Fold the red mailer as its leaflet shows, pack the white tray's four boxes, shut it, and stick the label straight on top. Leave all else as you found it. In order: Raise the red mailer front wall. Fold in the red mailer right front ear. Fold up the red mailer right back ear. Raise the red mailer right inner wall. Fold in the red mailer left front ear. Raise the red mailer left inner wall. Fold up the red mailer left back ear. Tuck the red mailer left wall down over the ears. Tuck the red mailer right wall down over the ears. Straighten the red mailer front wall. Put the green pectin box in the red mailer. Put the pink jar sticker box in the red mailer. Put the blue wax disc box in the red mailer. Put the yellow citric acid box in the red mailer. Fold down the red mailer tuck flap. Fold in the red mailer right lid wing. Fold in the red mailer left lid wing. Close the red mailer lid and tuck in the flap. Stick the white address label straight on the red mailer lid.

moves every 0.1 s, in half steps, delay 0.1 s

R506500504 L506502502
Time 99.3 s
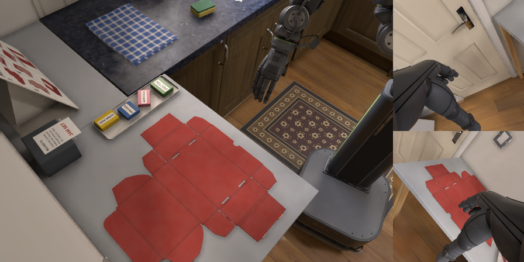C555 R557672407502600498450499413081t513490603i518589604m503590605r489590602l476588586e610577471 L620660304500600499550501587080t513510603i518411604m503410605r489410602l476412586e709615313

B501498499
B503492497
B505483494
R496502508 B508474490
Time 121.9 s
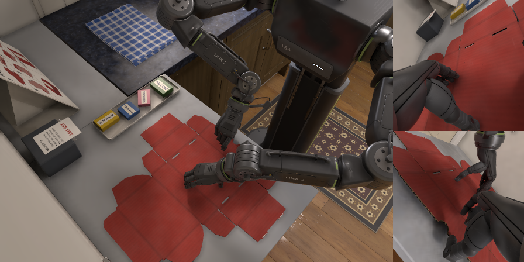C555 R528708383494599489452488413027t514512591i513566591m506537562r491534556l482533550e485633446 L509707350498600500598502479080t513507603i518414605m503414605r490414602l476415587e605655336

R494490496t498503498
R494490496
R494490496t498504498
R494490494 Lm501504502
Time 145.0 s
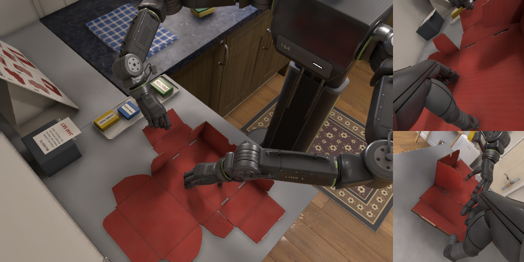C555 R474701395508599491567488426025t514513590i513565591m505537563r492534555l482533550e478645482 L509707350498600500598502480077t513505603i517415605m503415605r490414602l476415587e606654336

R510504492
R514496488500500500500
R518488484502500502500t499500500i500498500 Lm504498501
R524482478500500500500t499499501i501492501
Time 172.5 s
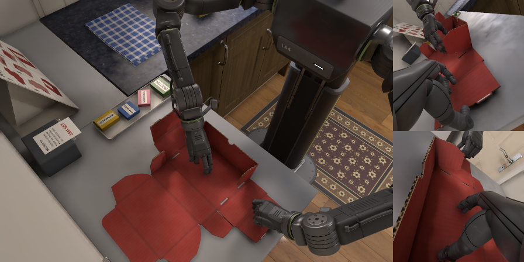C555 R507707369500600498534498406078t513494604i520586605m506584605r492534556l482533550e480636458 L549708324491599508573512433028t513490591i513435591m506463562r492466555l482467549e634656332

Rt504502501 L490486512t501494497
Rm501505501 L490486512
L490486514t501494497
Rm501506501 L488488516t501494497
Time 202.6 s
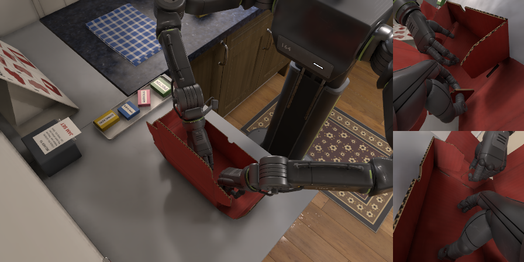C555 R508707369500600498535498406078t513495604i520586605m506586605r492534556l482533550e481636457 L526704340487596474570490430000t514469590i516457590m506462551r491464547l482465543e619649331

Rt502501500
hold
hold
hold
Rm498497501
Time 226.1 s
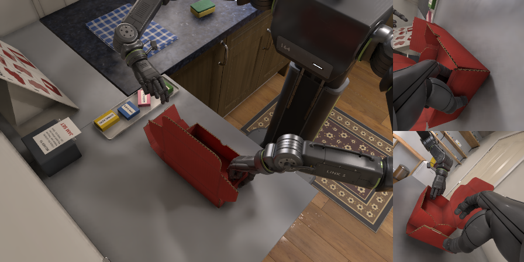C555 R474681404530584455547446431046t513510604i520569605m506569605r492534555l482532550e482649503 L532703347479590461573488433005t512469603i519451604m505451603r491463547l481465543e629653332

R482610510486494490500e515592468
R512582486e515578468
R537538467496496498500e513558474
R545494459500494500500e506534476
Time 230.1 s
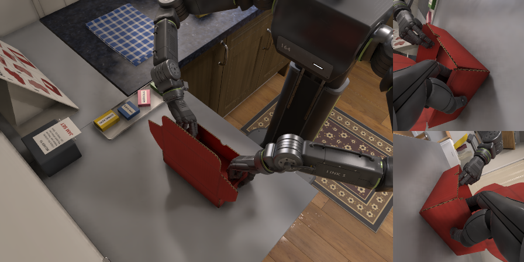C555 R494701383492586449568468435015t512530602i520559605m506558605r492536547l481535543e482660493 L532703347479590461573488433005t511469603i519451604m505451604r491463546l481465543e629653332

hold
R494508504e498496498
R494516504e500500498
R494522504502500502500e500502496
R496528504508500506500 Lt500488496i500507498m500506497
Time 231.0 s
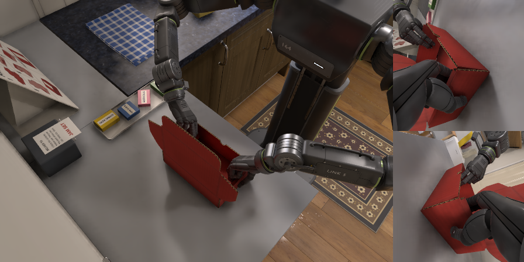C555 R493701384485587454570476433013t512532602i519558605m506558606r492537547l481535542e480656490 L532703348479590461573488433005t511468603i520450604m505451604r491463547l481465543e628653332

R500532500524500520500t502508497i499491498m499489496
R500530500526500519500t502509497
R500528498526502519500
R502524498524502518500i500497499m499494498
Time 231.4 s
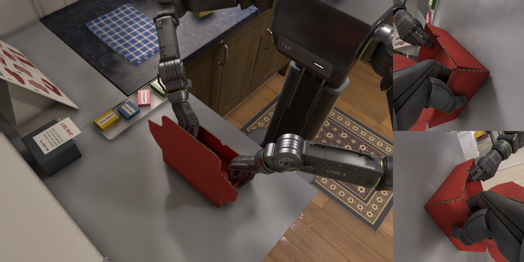C555 R493702384474590464572493431005t511534601i519551604m505552604r492537546l481535542e479653486 L532703348479590461573488433005t511469604i520450604m505451604r491463547l481465543e628653332

R502524498524500518500t503509497i500496499
R502522498522500518500
R500522498520500516500m500494498
R500520500516500514500i500496499m500494498
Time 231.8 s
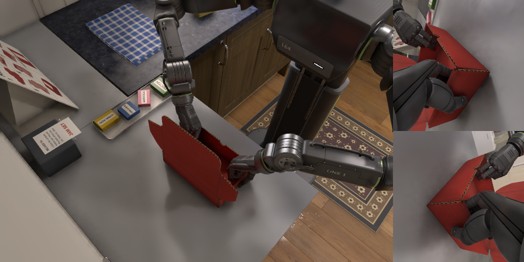C555 R493703384464590474572509431005t511533602i519551604m505551603r492536545l481535542e479652481 L532703348479590461573488433005t511469604i520450604m505451604r491463547l481465543e628653332

R498518500512500508500
hold
R498516502
hold
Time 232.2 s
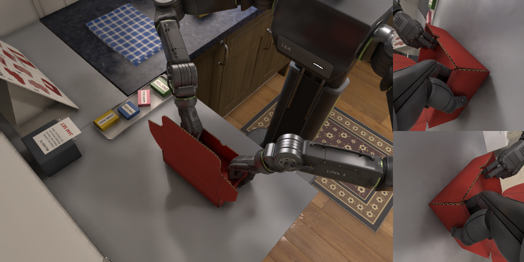C555 R494703384459589479571517432005t511532602i519550604m505549603r492536546l481535542e479651479 L532703348479590461573488433005t511469604i520450604m505451604r491463547l481465543e629653332

hold
R498504502 L502500498
R498494502t502509497i500497499m500497499r500500501 L502496498t501491497i499505498m500505498
R498492502t501503499i500499500m500499500 L502494498t500497499i500502499m500502499
Rt500499500i500501500m500500499r500500499 Lt500501500i500499500m500499500
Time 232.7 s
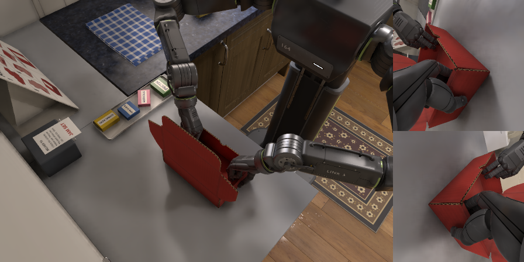C555 R493703383459589480571517432006t512532602i520551604m505550603r492536547l481535542e479651478 L532703347479590461573488433005t512469604i520450604m505451604r491463547l481465543e629653332

Rt499498500m500501500 Lt499501500i500499500m500499500
Ri500501500 Lt499502500i500499500m500499500
Lt500503500i500498500m500498500
Lt500503500i500498500
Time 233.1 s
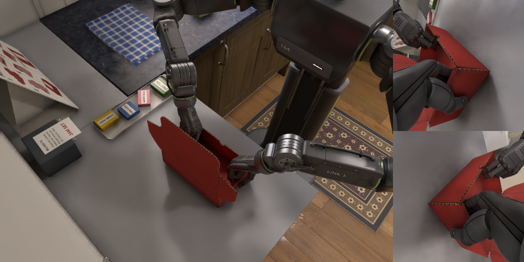C555 R493702384460589480571517432010t511530602i520553604m505552604r492536546l481535542e478650479 L532702347480590461573488433010t511470604i520447605m505448604r491463547l481465543e629653331

Ri500499499m500499499 Lm500498499
R502496502 L502498502
R502480502i500499500 L502480502
R502458502 L502458502m500501500
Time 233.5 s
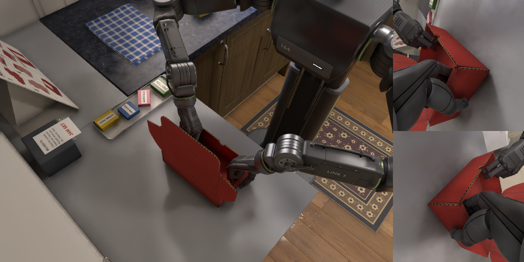C555 R493702384460589480571517432010t511530602i520553603m505552603r492536546l481535542e478650479 L532702347480590462573488433014t511473604i520445605m505446603r491463547l481465543e629653331

R500430502 L502430500i500501499
R498414504500502498500e494460504 L506414498502500500500t500505500i500497499m500498500r500500501l500500501e504456492
R496422506494506488500 L510420492510500504500t501511501i499489500m500490501r500501504l501502502e514464494
R496442510487510474500i499499499 L514440486520500506500t501516501i500482500m500483501r500501503l501502504
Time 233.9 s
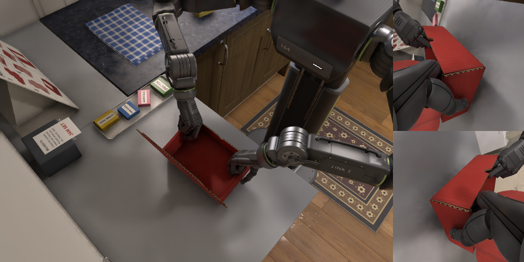C555 R493691384460589480571516431010t511530602i520553604m505552603r492536546l481535542e478645480 L533691347480590462573488433019t511475604i520443604m505444604r491464547l481465543e630647330

R494460514483516466500 L516468480530500511500i499483500m500484500r500502505l500501503
R492470518481520464500t500497500i500503500m500502500 L516486476538500513500i500495500m500493500r500500503l500500502
R489476528485526466500t501488501i501511501m500510501r500499501l500500502 L515500474542500515500i500503501m500501501r500500502
R489484538489534472500t501482502i501518502m500516502r500498505l500499502 L515506474544500517500m500504501r500500502l501500501
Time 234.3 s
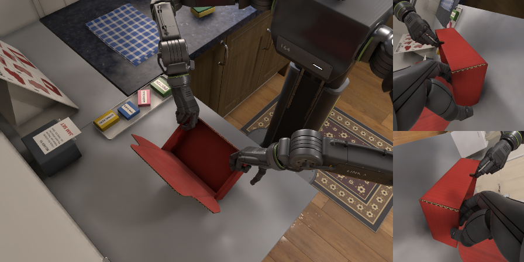C555 R492684386475593474565497424013t511528603i519555604m505553603r492536546l481535542e478645488 L535685344474594478573504432049t512489605i520427604m505427605r491465552l481467547e636648331

R487492550494540478500t501479502i500523501m500522502l501498505 L515508474542500517500i500504501m500505500l501500501
R489500556498544484500t501484501i499519499m500519500r500499506l501499503 L517510472542500517500i500505500m500506499l500500501
R487502560502546486500i499511498m500511499l501499503 L517512472542498515500m500507499r500500501l500500501
R485504562504546488500i498500500m500501499r500500504l501499502 L517512470544498515500i499507500m500509499l500500501
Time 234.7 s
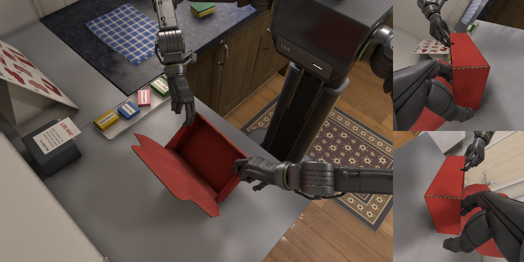C555 R491683394482595475545486412070t512506605i521590603m505586605r492534552l482533547e480645499 L536686341465594502571528436052t512490605i521426605m506425606r491465554l482467548e640654332

R483504564504546488500i497487504m500496500r500500502 L517512470544498515500i499509500m499512499r500501501l501500501
R487504564504546488500t500499500i499488503m500493501r500500502l500500501 L515510474542500517500i500502500m500503500l501500501
R489502562504546488500i500490502m500493501 L512510480536500515500i500499500m500498500
R489502562504546488500i501493501l500501501 L510510484530500513500i500498500
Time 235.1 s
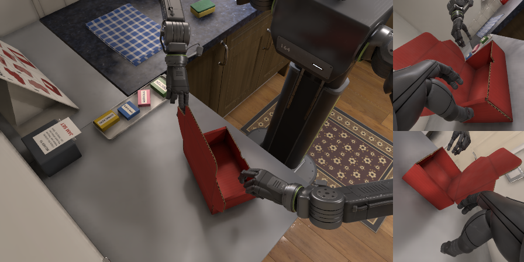C555 R488683404483597483519486403064t513503605i519581605m505579605r492534555l482532549e483643510 L539688337457587525568549446043t512490605i520434605m505434605r491466555l482467550e642660334

R489504560504546488500 Li500498500e494512504
R487504560504546488500 Lm500499500
R487504560504546488500 L502500500
R487504562504546488500
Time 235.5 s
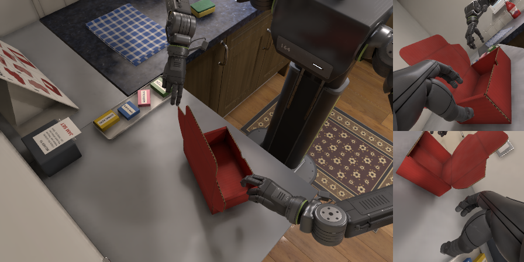C555 R486684413486598488494487401060t513503605i520576606m505576605r492534556l482533550e486641516 L539689335454582534566557451045t512490605i520432605m505432605r491466555l482467550e641662335

R487504562504546488500
R487502560506546490500
R487502560506546490500
R487502560506546488500
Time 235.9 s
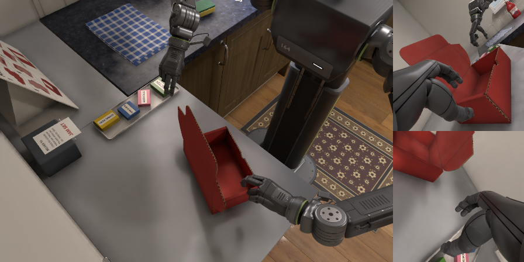C555 R483685425491599494464491407060t513503605i520576606m505576605r492534556l482533550e492638525 L539689335454582534566557451045t512490605i520431605m505432605r491466555l482467550e641662335

R487504562504546488500
R485510562504544488500
R475526562504540490500
R467540557504534492500
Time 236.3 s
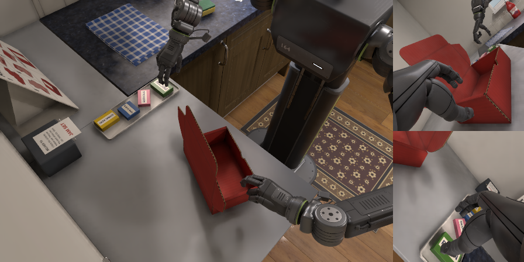C555 R481686434496600498443496418060t513503605i520576606m505576605r492534556l482533550e496636530 L539689335454582534566557451045t512490605i520431605m505432605r491466555l482467550e641662335

R463546545502522494500
R469544531
R482528518500504500500
hold
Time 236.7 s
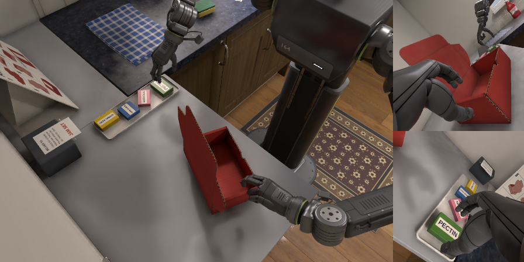C555 R475694443500600500431500428060t513503605i520576606m505576605r492534556l482533550e499635534 L539689335454582534566557451045t512490605i520431605m505432605r491466555l482467550e641662335

hold
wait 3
L502498500
L504498500
hold
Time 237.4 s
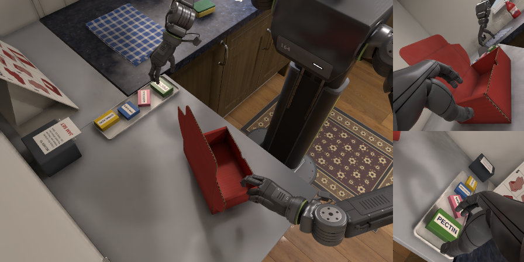C555 R475695443500600500430500428060t513503605i520576606m505576605r492534556l482533550e499635534 L539689335454582534566557451045t512490605i520431605m505432605r491466555l482467550e641662335

hold
hold
L502496506502492496500t501497500i500503500m500502500
L504492512504484490500t501492500i500508500m500508500
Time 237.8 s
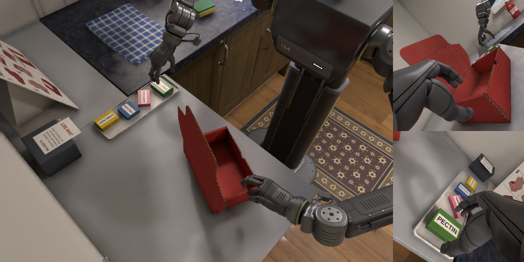C555 R475695443500600500430500428060t513503605i520576606m505576605r492534556l482533550e499635534 L540689335454582534567557452045t512489605i520432605m505432605r491466555l482467550e642662335

L506488518506474484500t500494500i500506500m500506500
L508486522508466480500t500493499m500503500
L506486524508462480500t500499500i500502500m500501500
L505484526508460478500t500496500i500505500m500504500
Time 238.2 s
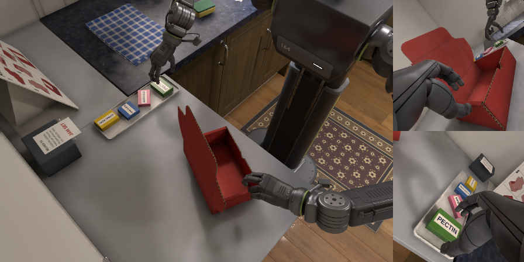C555 R475695443500600500430500428060t513503605i520576606m505576605r492534556l482533550e499635534 L540687338457585530578552465031t513482604i520438605m505438605r491466555l482467550e646659335

L503486528508460478500i500505500
L503486530508460478500t500496500m500504500
L503490530508460478500t501492498i500504499m500503499r500500499
L501492532510460478500t500499500i500501500m500501500r501500500
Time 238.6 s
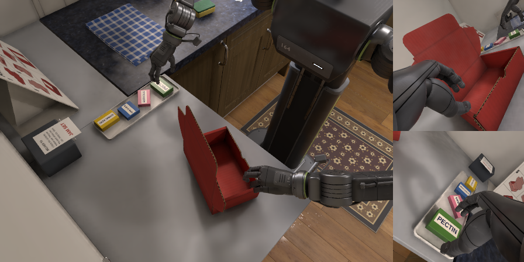C555 R475695443500600500430500428060t513503605i520576606m505576605r492534556l482533550e499635534 L541686343463590523591540490021t513477604i520444605m505443605r491466555l482467550e651649334

L499494536510460478500t500495499i500503500m500502500r501500500e494458492
L497496538510460478500t501489497i499506499m500505499r500500498l500500498e486470492
L495500538508460478500t500502500i500499500m500500501r499500500l500500501
L495502536508460478500m500498501l500500501
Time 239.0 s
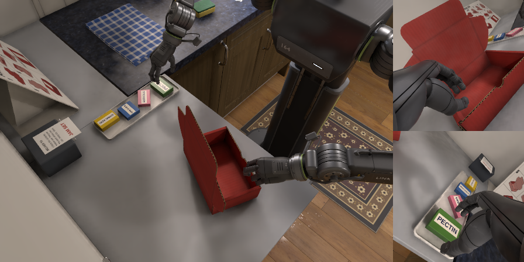C555 R475695443500600500430500428060t513503605i520576606m505576605r492534556l482533550e499635534 L541685349470593521595528513010t514470602i519448605m505446604r492466554l482467549e650644333

L493508536508458478500t499508502
L495516534508460480500
L495534526506470486500
L500552516
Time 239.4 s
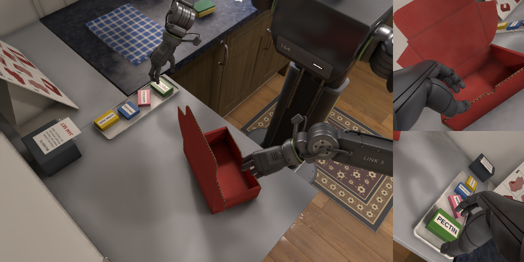C555 R475695443500600500430500428060t513503605i520576606m505576605r492534556l482533550e499635534 L540688354477595519592515536022t513478604i520444605m505443605r491466555l482467550e644646332

R502500500 L502558508
L504552502500498498500
L502532500
L502516500
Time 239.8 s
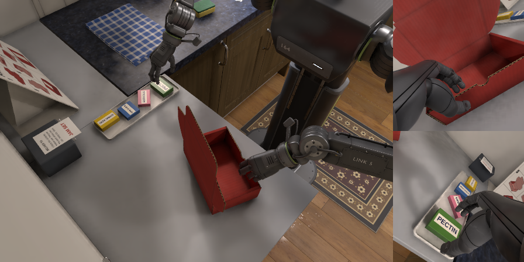C555 R475695443500600500430500428060t513503605i520576606m505576605r492534556l482533550e499635534 L540696355478596519591514538022t513478604i520444605m505443605r491466555l482467550e643650332

hold
Lt500497500i500502500m500503500
Lt500494500i500504500m500505500
Li500504500m500505500
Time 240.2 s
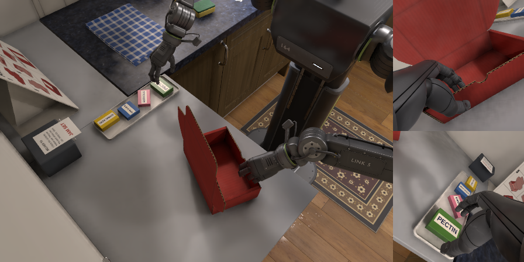C555 R475695443500600500430500428060t513503605i520576606m505576605r492534556l482533550e499635534 L540698355478596519591514538017t513475604i520446605m505446605r491466555l482467550e643651332

Lt500495500i500504500m500506500
Lt500496500i500505500m500505500
Lt500496500i500505500m500506500
Lt500496500i500505500m500506500
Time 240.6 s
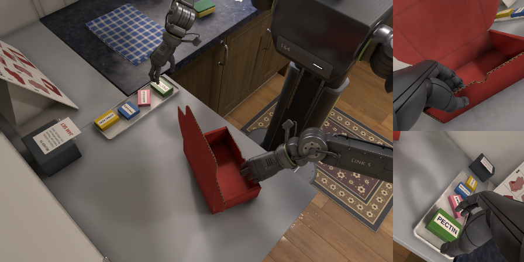C555 R475695443500600500430500428060t513503605i520576606m505576605r492534556l482533550e499635534 L540698355478596519591514538007t513470605i520451605m505452606r491466555l482467550e643651332

Lt500495500i500505500m500506500
Lt500495500i500505500
Lt500495498i499502499m499503498
Lt501487494i498505497m499507495r500500498l500500498
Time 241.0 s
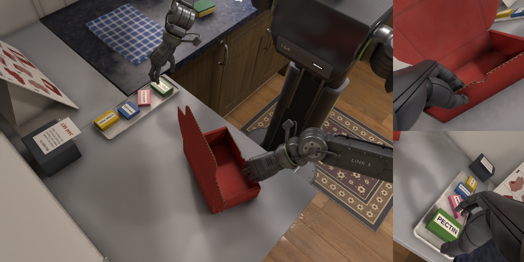C555 R475695443500600500430500428060t513503605i520576606m505576605r492534556l482533550e499635534 L540698355478596519591514538000t513468605i520455606m506456606r491466555l482467550e643651332

Lt502479490i498508495m499510493
Lt503478490i498509496m499511494r500500497l501500498
Ll501499498
Lt502480491r500500498
R502502500 L500498504500496500500m497511494r500500498l500500498
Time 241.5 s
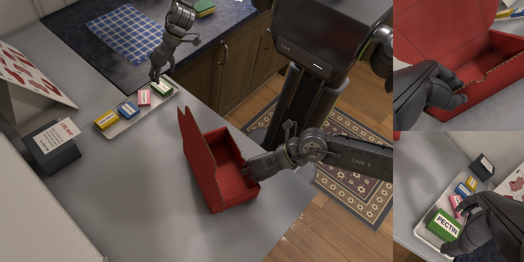C555 R475695443500600500430500428060t513503605i520576606m505576605r492534556l482533550e499635534 L540698355478596519591513538000t513466604i520456605m507456605r491466552l482467547e643651332

R500512498 L498498512500490500500r500500498l500500498
R496526496 L494498518500484502500
R490540492 L490498524500480502500r500499498l500500498
R488546490500498500500 L487498526500478502500e466514499
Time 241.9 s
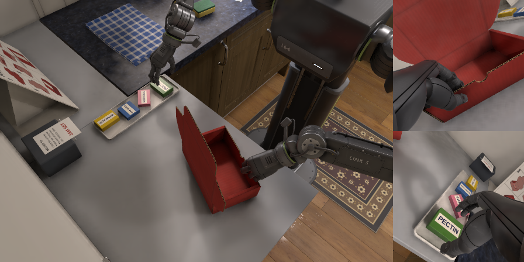C555 R474697443500600500430500428060t513503605i520576606m505576605r492534556l482533550e499635533 L539698356477596518590514542000t513466604i520456605m507456605r492466550l482466545e641652332

R490544490 L487498528500476500500
R494536492t500505500i500495500m500495500 L489498528500476500500m497512493r500499498l500499499
R498524496t500510500i500490500m500489500 L489500528500476500500
Rt500511500i500489500m500488500 L489500528500476500500
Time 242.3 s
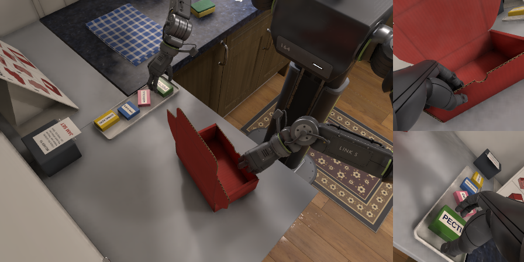C555 R472705441500600500431500428055t513506605i520573606m505573605r492534556l482533550e495638530 L536698361474596515582514555000t512466604i520456605m505456605r492465548l482466543e634656332

Rt500501500i500497500m500499500 L489500530500474500500
Rt500505499i499499499m500498499r500500499 L489500528500476500500
Rt501515498i499495499m500494498r500500497l500500498 L490498524498478500500t504480491m501511494r500499500l500499500e448510505
R504494502t502523496i499491499m500490497 L492498518498484500500t502489496i499504498m501506497e458502503
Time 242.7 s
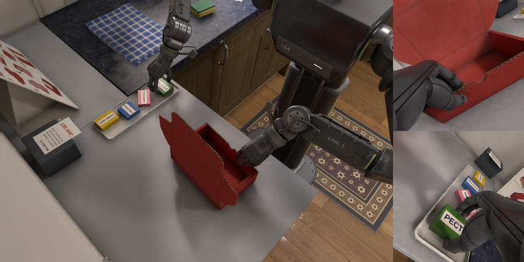C555 R472706441500600500431500428045t513510604i520568605m505568605r492534555l482533550e495639530 L534698365472595511573514567000t512466604i519456605m503457605r492465547l482465543e626659333

R506482504t501521496i499490499l501500498 L496498512t499500500i500501500m499500500r500501500l500501500e472496501
R512464510t501523495i499487498m500487497r500500498l501501498 L500498506500496500500t500501500i500499500m499499500r500501500l500501500
R518442516r500500498 Lt500501500i500498500m499498500
R522436518r500500498l500500498 L504500500t500501500i500498500m500498500
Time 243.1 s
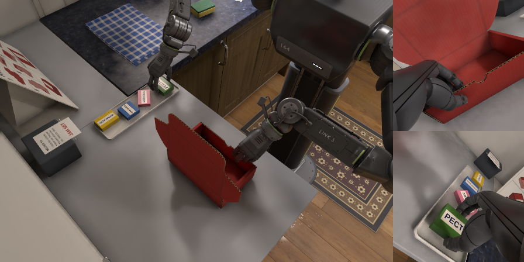C555 R473703442500600500431500428043t513512604i520567605m505567605r492534552l483534547e497637532 L533698367472596509569514571001t512469604i520454605m503455606r492465547l481466543e622659333

R520442516r500500498l500500498 Lt500502500i500497500m500498500
R514462512 Lt500508500i500492500m500491500r500500502l500500502
Rr500500498l500500498 Lt501508500i500491500m501490500r500501503l501501503
L502492500m502492500l501502503
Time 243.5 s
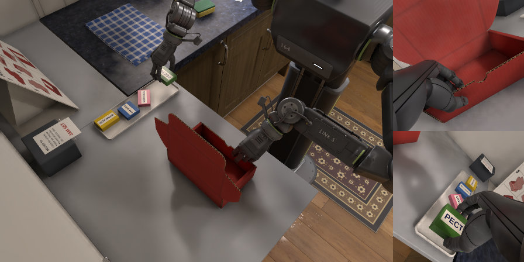C555 R475694444500600500431500428042t513512604i520567605m505567605r492534550l482534545e500634535 L533698367472596509569514571008t512471604i520450605m503451606r492465548l481466543e622659333

L502476500r500501505l501501504e494470492
Rr499501499l500501499 L506454496502500502500t500504500i500497500m501497499e498442486
Re498508498 L510432486508498504500t500509500i500492500m501492499e512422482
R504498500 L519426468518496506500t500514500i500487500m500487500r500500502l500500502e544430485
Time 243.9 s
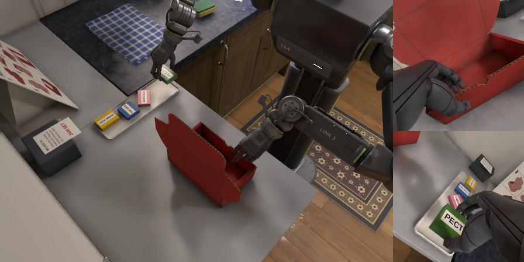C555 R475694444500600500431500428042t513512604i520567605m505567605r492534548l482534543e501634535 L533693367471595509569514571024t512479604i520442605m505442605r492466554l482467548e622651332

L527440451530496511500t500516500i500485500m500485500e582456492
Rr500501499l500501500 L531462437536494515500t500511500i500489500e602482500
L533480429540494517500e608498508
L531494427542494517500
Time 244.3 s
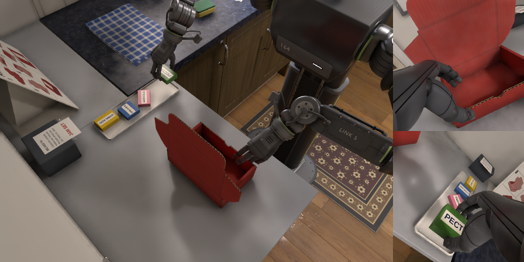C555 R476693444500600500431500428042t513512604i520567605m505567605r491535547l482535543e501635535 L537684359465591524567506574056t512495605i520426605m505427605r492466555l482467550e637646331

L528504425542494517500
L523510430538494517500
L519512440532494515500
L515510458522494510500
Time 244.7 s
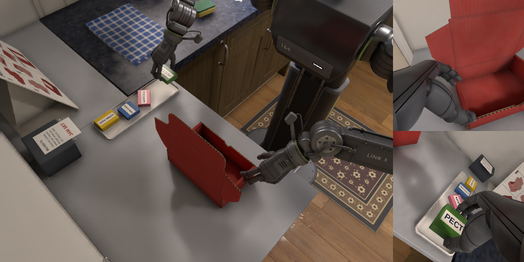C555 R476693444500600500431500428042t513512604i520567605m505567605r491536547l482535543e501635535 L540684349458581541564495576058t512496605i520425605m505426605r492466555l482467550e648646333

L510506476512496506500
hold
hold
hold
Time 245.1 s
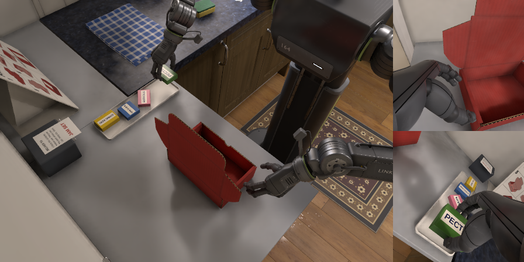C555 R476693444500600500431500428042t513512604i520567605m505567605r491536547l482535543e501635535 L542685343453574548563490577058t512496605i520425605m505426605r492466555l482467550e653646334

R506488488500494500500
R515476472500486500500
R527460447500472500500
R538452425500462500500
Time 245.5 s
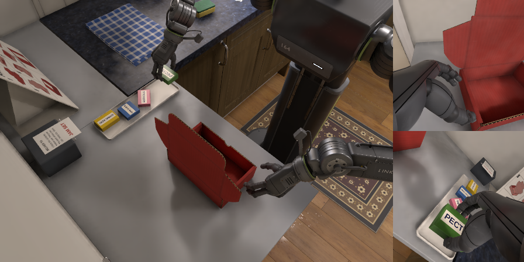C555 R477690440500600500436500423042t513512604i520567605m505567605r491536547l482535543e498635533 L542685343453574548563490577058t512496605i520425605m505426605r492466555l482467550e653646334

R546456409500454500500
R548466403500452500500
R550480399500452500500
R550490399498452500500
